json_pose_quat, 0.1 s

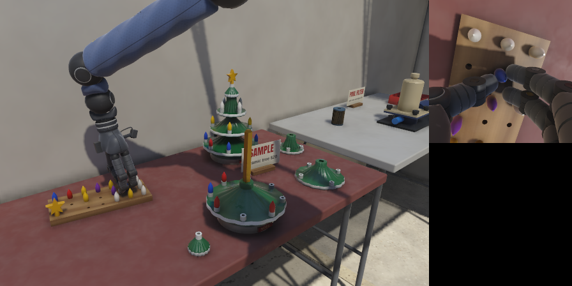R 862 -514 783, -18 1 -98, -83 54 16, 6, tips 0 -14 174, 15 16 177, -15 13 176. Base. Camera 337 239 1268, 28 -89 -37, -95 -30 0
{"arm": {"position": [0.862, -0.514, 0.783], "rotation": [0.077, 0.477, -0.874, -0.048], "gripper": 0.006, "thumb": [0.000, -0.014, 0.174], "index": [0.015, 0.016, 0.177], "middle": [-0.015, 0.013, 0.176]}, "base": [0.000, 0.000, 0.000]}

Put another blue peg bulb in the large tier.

{"arm": {"position": [0.858, -0.514, 0.812], "rotation": [0.076, 0.477, -0.874, -0.048], "gripper": 0.000, "thumb": [0.000, -0.011, 0.173], "index": [0.015, 0.011, 0.176], "middle": [-0.015, 0.011, 0.176]}}
